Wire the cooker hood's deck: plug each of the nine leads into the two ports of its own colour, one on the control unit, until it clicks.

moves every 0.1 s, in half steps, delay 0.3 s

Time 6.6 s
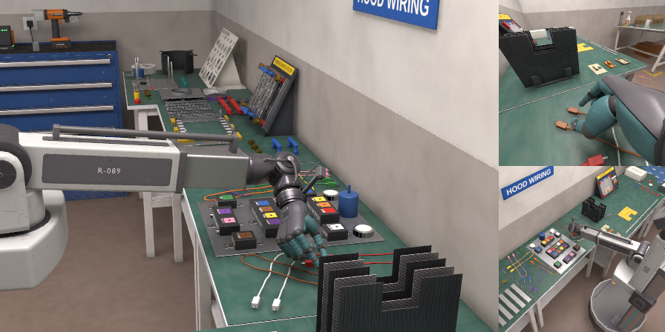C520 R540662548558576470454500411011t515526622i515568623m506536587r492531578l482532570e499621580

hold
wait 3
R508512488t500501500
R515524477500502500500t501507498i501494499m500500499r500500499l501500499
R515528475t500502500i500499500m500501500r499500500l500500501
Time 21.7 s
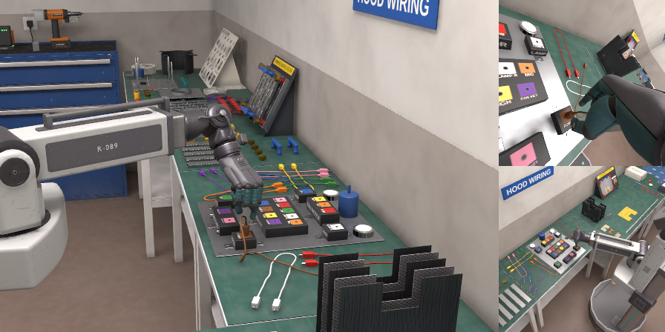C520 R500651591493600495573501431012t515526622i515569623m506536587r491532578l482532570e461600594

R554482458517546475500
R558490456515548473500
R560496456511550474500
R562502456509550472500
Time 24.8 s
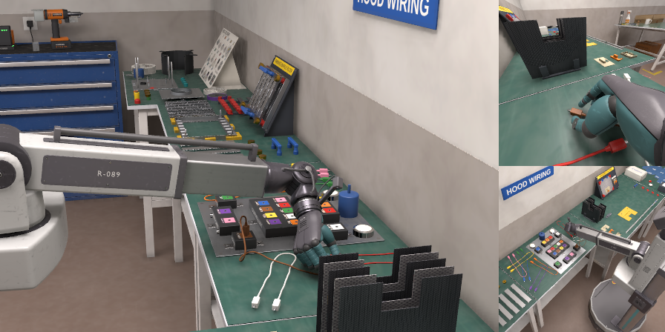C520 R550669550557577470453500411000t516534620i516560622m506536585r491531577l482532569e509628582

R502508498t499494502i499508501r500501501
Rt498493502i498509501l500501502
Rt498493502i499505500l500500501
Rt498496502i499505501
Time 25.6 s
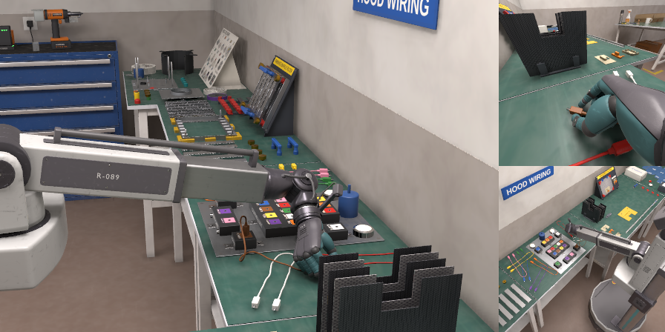C520 R550671549557576470453500412004t517532621i515566622m506536587r492532578l482532570e509630581

Rt500508498i501492498m500498496r500499496l502500496
Rt500503500i500497500m500498496r500499496l501499496
Rm500499496r500499496l501499496
Ri500495499m500499496r500499496l500500497
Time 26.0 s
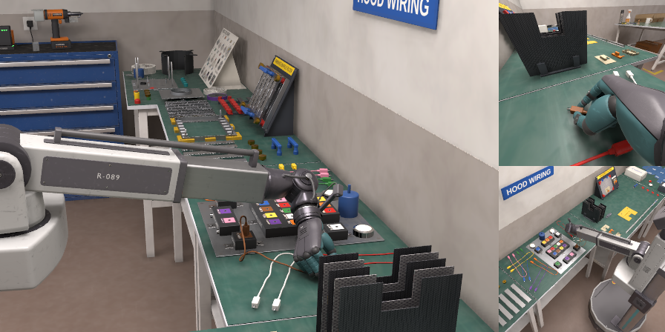C520 R550671549557577470453500412000t516538620i516561622m506534582r492530574l483531565e509629581

Rt500505499i501493498m500499496r500499496
Rt500506499r500499496l500501499
Rm500500497
hold
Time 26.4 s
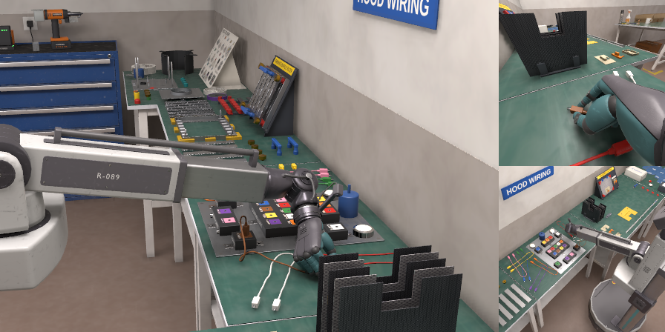C520 R550671549557577470453500412000t516537621i516562622m506532577r492529569l483531560e509629581

hold
R500486502
R496470508502500502500
R491460520506488510500
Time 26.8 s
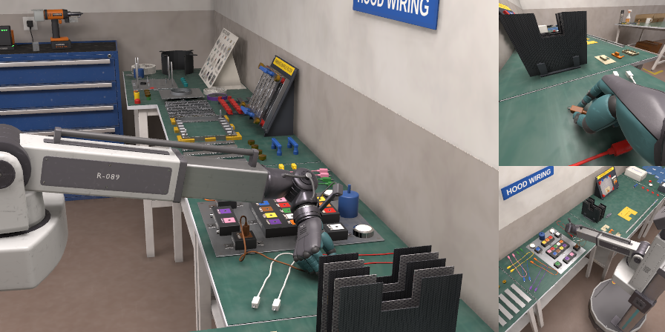C520 R550671549557577470453500411000t516538622i516562622m507532574r492528567l483531559e509629581

R487460531509476520500t501507497m500501499r500501498
R484464541511468528500
R482472547511464532500
R480476553509464534500
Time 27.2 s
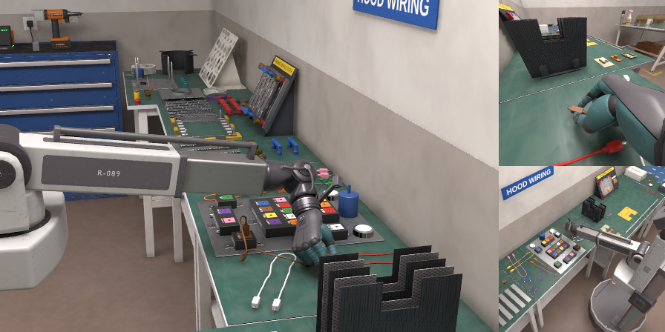C520 R548665553554580476459500409000t516538622i516562622m507532574r492528567l483531559e506621583

R480478557505464534500
R480480557503464534500
R480482559503464534500r499500498
R478484563501464534500
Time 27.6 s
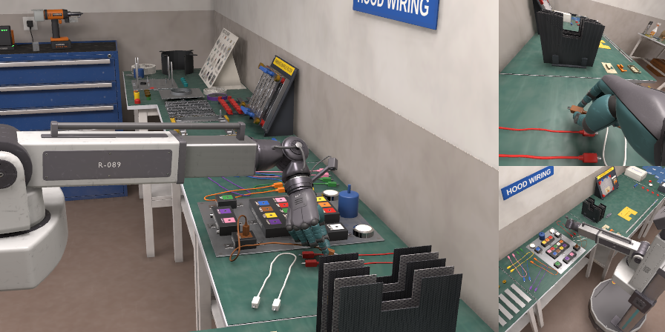C520 R543659564538592493483500401000t516538621i516562622m507533573r492529566l483531559e502611586

R479484565497464534500
R479484565495464534500
R479486565493464534500
R479486567491462534500
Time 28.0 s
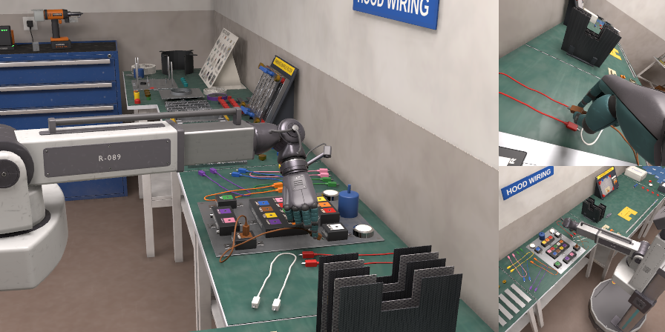C520 R537655578514599501510500401000t516538621i516562622m507533573r492529566l483531558e501604595

R479488569489464532500
R477490569487464531500
R477490569485464531500
R477490569483464531500
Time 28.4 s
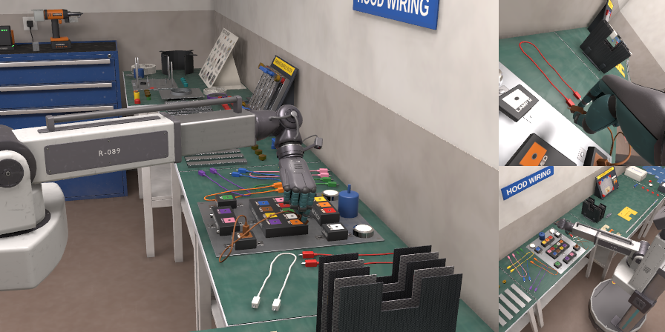C520 R532652591492600496534499406000t516538621i516562622m507533573r492529566l483531558e501602604

R477492569481464529500
R477494567479464527500
R477496565477464525500
R477498565475464523500
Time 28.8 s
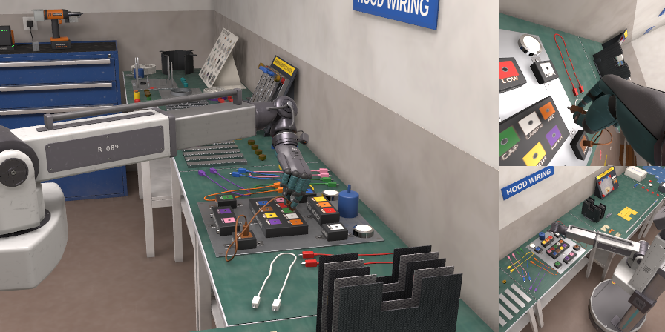C520 R525650607471593477561500421000t516538621i516562622m507533573r492529566l483531558e500601625

R474498563475464521500
R476502561473466519500
R478508557473466517500
R480514549477470515500
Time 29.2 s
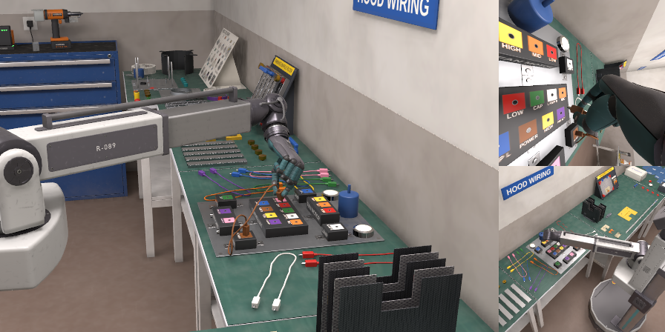C520 R520648621465581452580499440000t516538621i516562622m507533573r492529566l483531558e494605643

R484520539480476511500
R491524522488486504500
R496524510
R500516502
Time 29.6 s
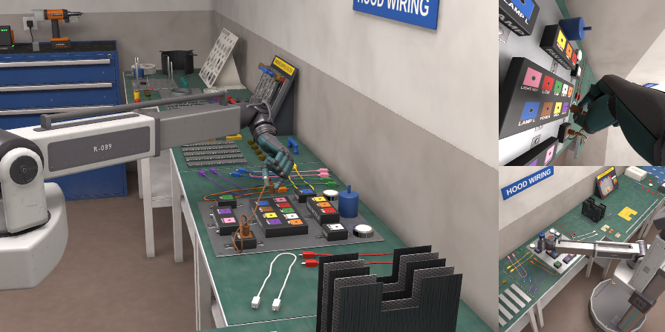C520 R515650632470565430592500461000t516538621i516562622m507533573r492529566l483531558e486613657

hold
hold
hold
hold
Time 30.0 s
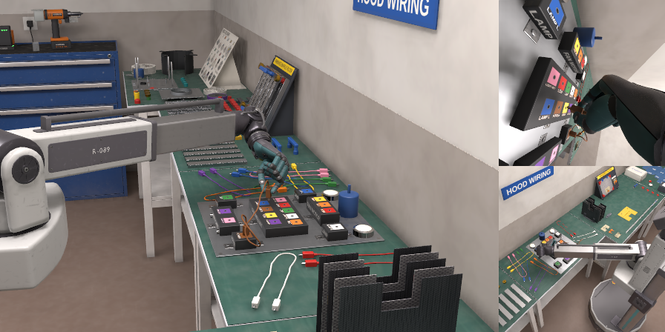C520 R514654634473562427594500465000t516538621i516562622m507533573r492529566l483531558e485617659

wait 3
R496510496
R490520494
R494518492498500500500
R500512494
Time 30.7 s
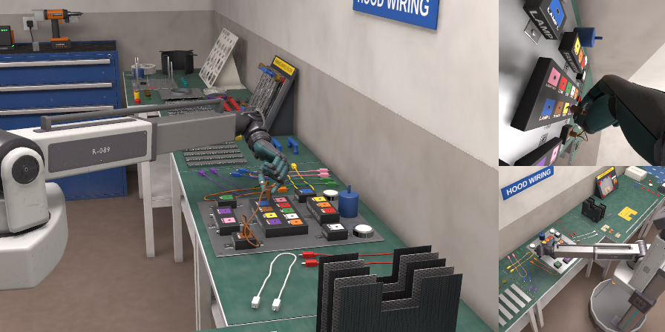C520 R514654634472563427593500464000t516538621i516562622m507533573r492529566l483531558e485617659

R504510494
R506510494
R506508492
R504506494
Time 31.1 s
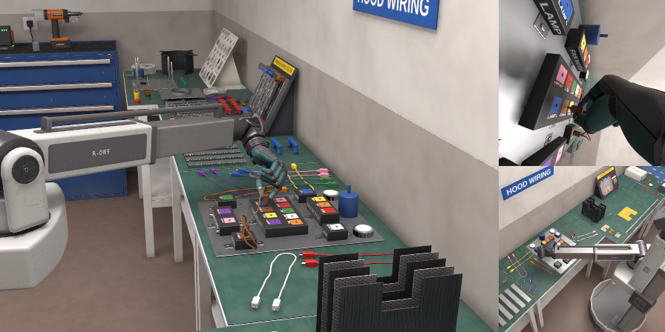C520 R513658633473562426593499465000t516538621i516562622m507533573r492529566l483531558e484620658

hold
R500504498
R500504502t503509497i501492499m500500499l501500500
R500504504t503510496i501490498m500500498r500500497
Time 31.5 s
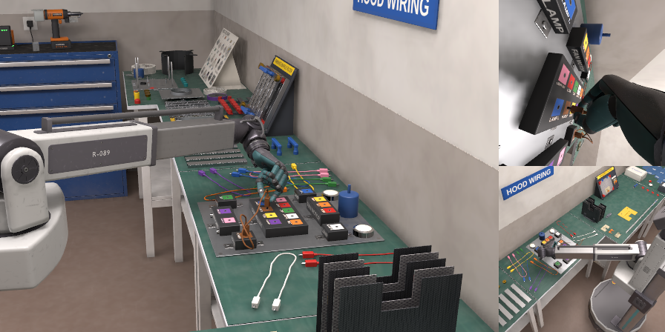C520 R513659632472562426593499464000t515538621i516562622m507533573r492529566l483531558e484622657

Rt504511495i502488497l501500499
Rt503512495i502486496
R502504498t503513495i502484496m500499499
Rt503514494
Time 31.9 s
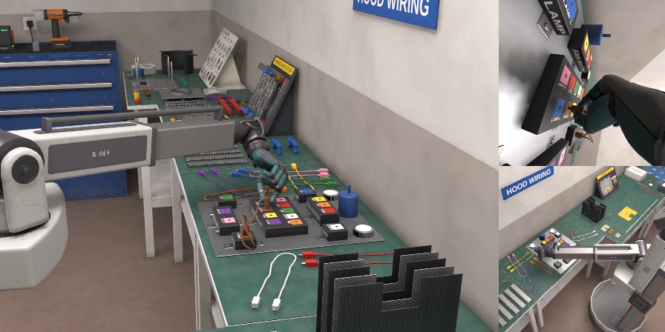C520 R513660633473562426593499464000t516539621i516563622m507533571r492529565l483531558e484622658

Ri503483495
Ri502485496
hold
hold
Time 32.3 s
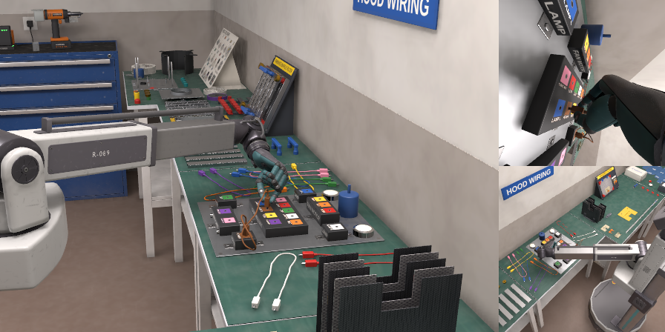C520 R513660633473562426593499464000t516539621i516562622m507532570r492529564l483531557e484622658

R500500494516500493500
R500498492530500487500t504513495i502486497
R498498492530500487500
R500500494524500489500
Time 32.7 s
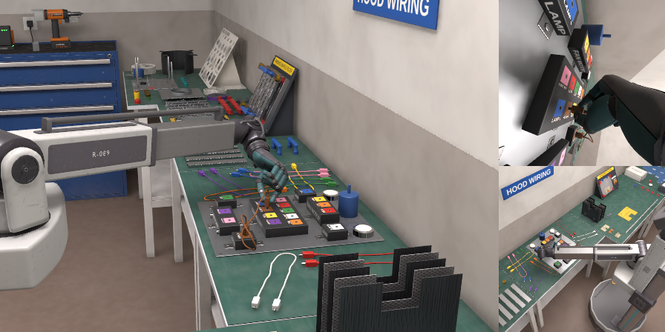C520 R513660633474565429593499464000t516540620i516562622m507532570r492529564l483531557e484621656

R500500496520500491500t504513495i502488497
R500500496520500491500
R500502498520500491500
R500502498520500491500
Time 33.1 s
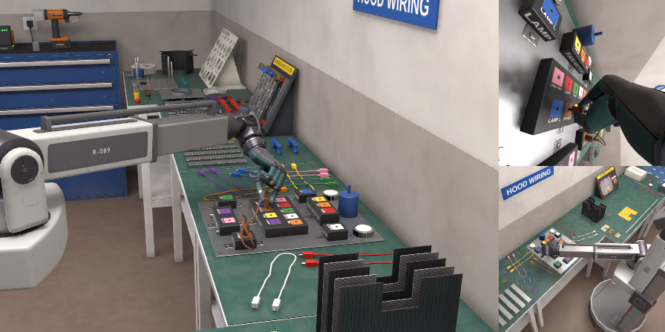C520 R513659632480579442593497464000t516539621i516562622m507532570r492529564l483531557e480615649

R500500498520500491500
R500500498522500491500
R500500498522500491500
R500500496520500491500
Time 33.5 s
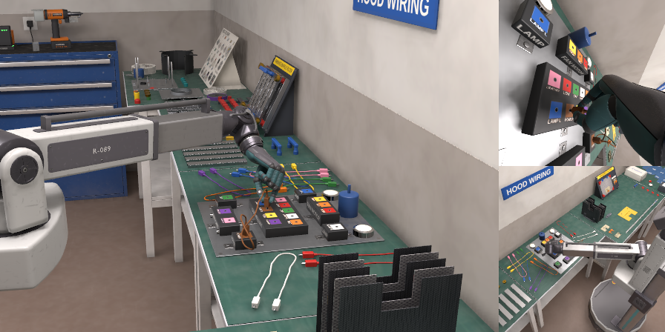C520 R513660632485587454593496463000t517539621i516562622m507532570r492529564l483531557e477612643

R500502496520500491500
R502502494520500491500
R502502494520498491500
R500502494520498491500
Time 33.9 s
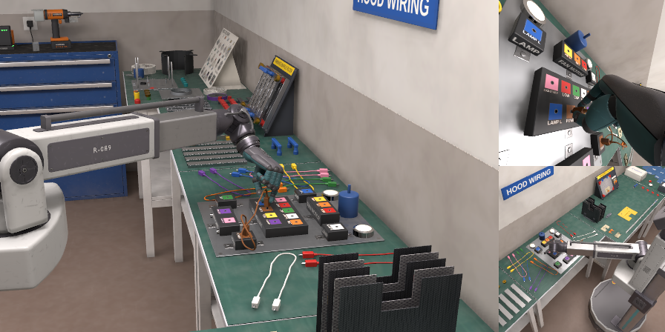C520 R513660632491594467593495463000t517539621i516562622m507532570r492529564l483531557e473610637

R500502494520500491500
R502502496520500491500
R500502496524500491500t499512496i502486497
R500502496526500489500
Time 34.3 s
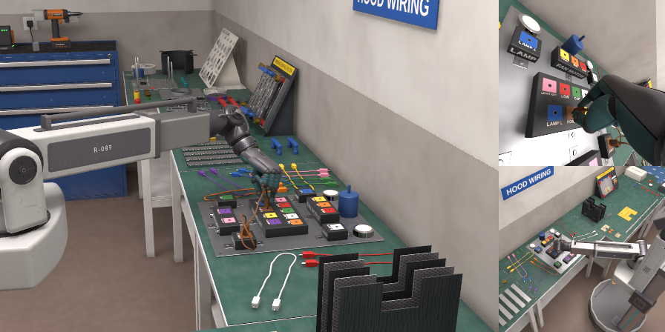C520 R513660632498598480593495463000t517539621i516562622m507532570r492529564l483531557e470609630

R500502496512500496500
R502502500494500502500t501515494i502487496
R504502502492500504500
hold
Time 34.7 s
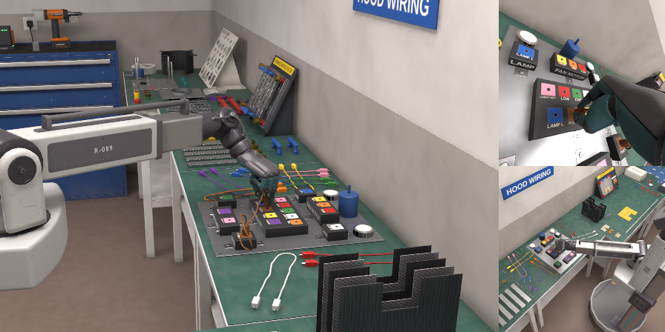C520 R512660632503600494592494462000t515537622i516560622m507532570r492529564l483531557e466609623

hold
hold
R504504498t503517493i503483495
R504508496t503523490i504477492
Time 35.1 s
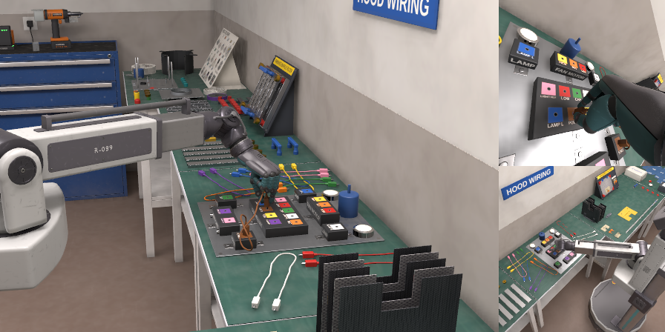C520 R513660632502599490592495462000t515538621i516561622m507532570r492529564l483531557e467609625

R504510498t503524489i504476491
R504510500
R502512500i503476491
R500512498
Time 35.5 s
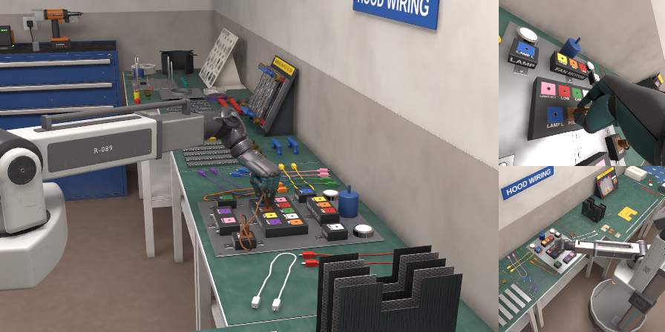C520 R513660632502599490592495462000t514539621i517561622m507532570r492529564l483531557e468609625

hold
hold
hold
R504510498t508531484i505468486
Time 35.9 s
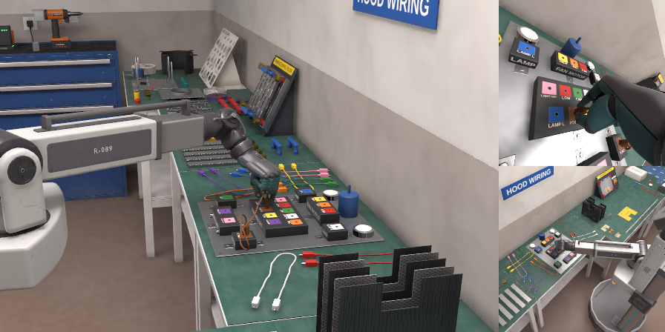C520 R513661632502600490592494462000t512539621i517560622m507532570r492529564l483531557e468610625

R506514498t508532482i506466484
R506516498t508533482
R504516500i506466484
R502518500
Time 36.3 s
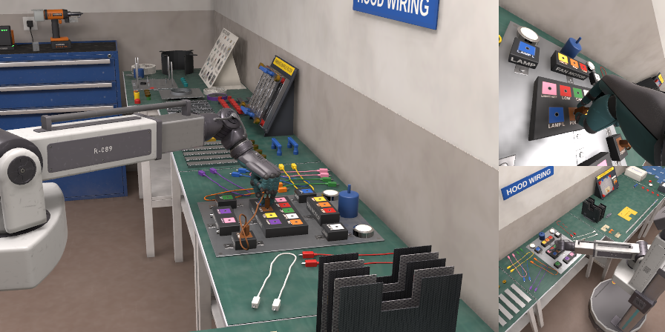C520 R513661632502600490592494462000t511539621i516560622m507532570r492529564l483531557e468610625

R500518498
hold
R500516494
R502516494
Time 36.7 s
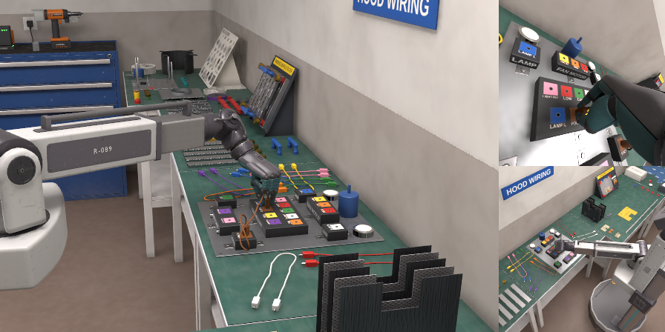C520 R513661632502599490592494462000t510540621i517560622m507532570r492529564l483531557e468610626

hold
hold
R504512498t509532482
R504508498t508523489i504475490m500501504r500500502l500500502
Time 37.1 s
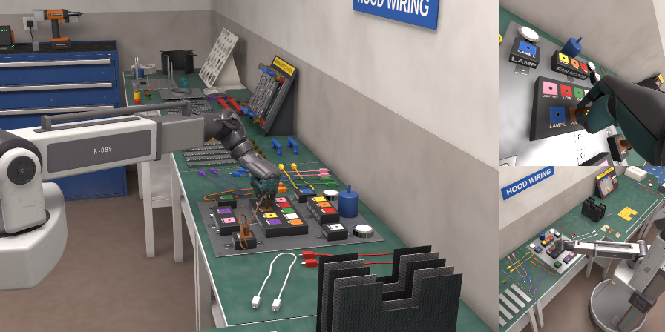C520 R513661632502599490592494462000t511540621i517560622m507532570r492529564l483531557e468610625

R502504498t505503497i500494498m500502510r500501507l500500508
R502500496t505488501i499507501m500503512r500500509l500500510
Rt504487501i499509501m500502508r499502510l500501510
R502496498t504487501i499510501m499504510
R502490500t501494501i499505501m499504510l500501505
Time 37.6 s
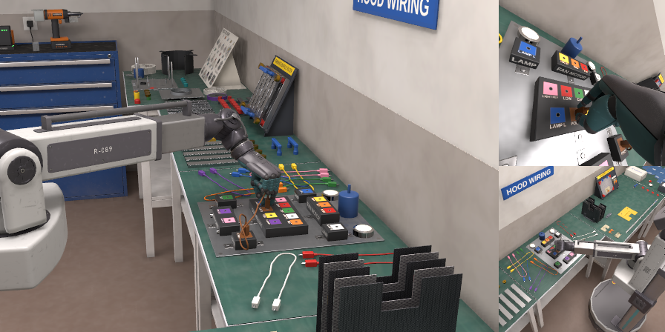C520 R513661632502599490592495462000t511538621i516560622m507533574r492529567l483531559e468610625

R502484498t500499500i500501500m499503509r500501501l500501502
R502474498l500501502
R502466498i500499500
R502466498m500499498
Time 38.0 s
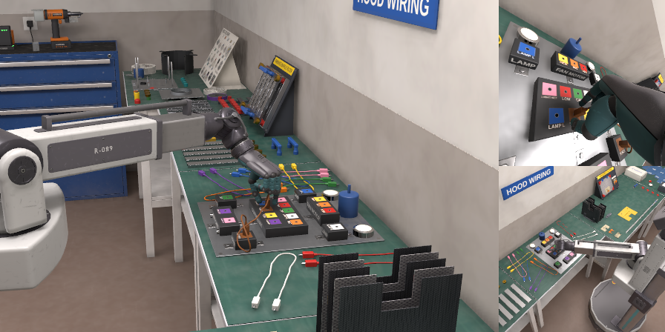C520 R513660632502599490592495462014t516524622i515570623m506537588r491531578l482532570e468608625

R502470498
R502482498m501499497
hold
Rm500499498
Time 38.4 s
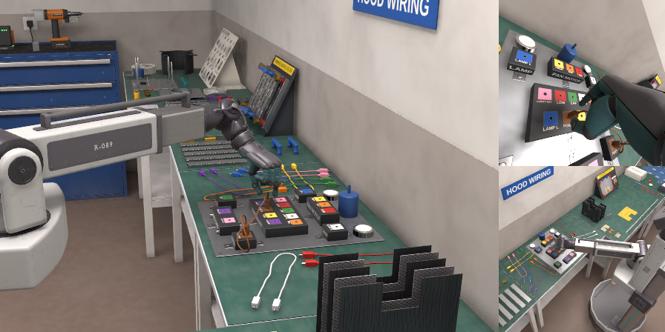C520 R513653632502600490592495462013t515526622i515569623m506537590r491532579l482532570e468602625

hold
hold
R500482502502486496500
R498466504508470490500
R494468504512460488500
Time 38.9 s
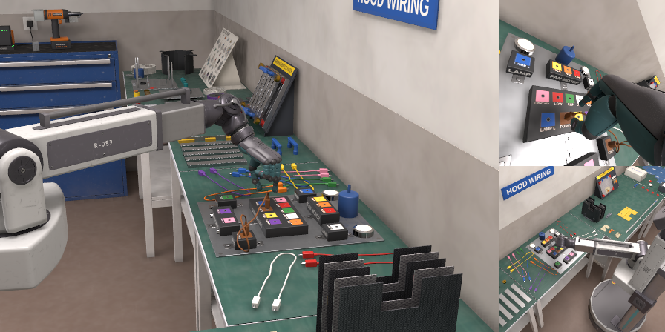C520 R513651632502599490592495462012t515526622i515569623m506536587r491532579l482532570e468602625

R496478504514452487500
R496484506518450487500
R496486506520448487500
R496490506520448489500
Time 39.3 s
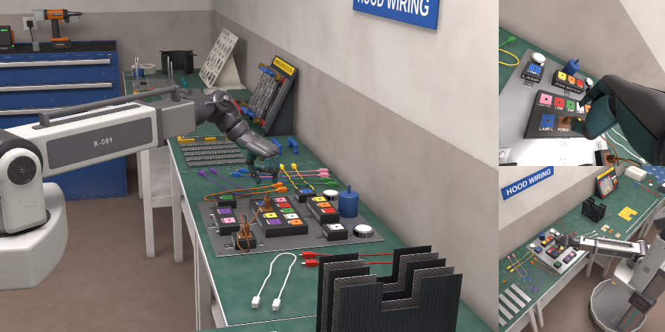C520 R513646633510599497598490484012t515526622i515569623m506536587r491532579l482532571e463599619

R498496504520450491500
R500506504520456493500
R502512502516464495500
R502510500510478498500
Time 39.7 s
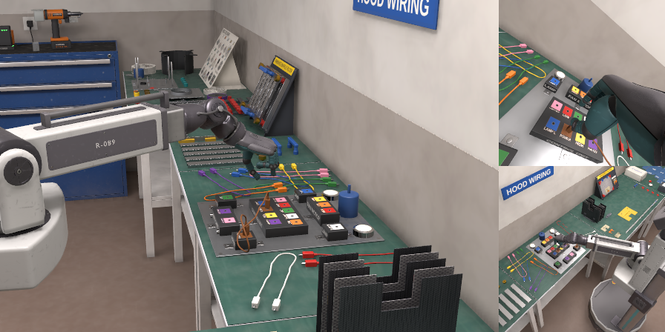C520 R512643636516598515596482519012t515526622i515569623m506536587r491532579l482532571e459599604

hold
R502502498
hold
hold
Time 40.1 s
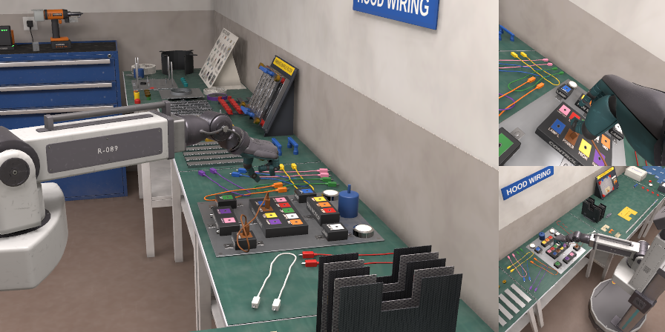C520 R511645637514595527589476538012t515526622i515569623m506536587r491532579l482532571e461603594

hold
Rt504502501i500504500m500501501
Rt526514499i499524498m499510516r499501503l500500502
Rt546533488i502549488m497547536r496523530l497506514
Rt546550471i506560474m498585526r492569538l487535531
Rt522558459i511547471m499593497r493595516l480572519
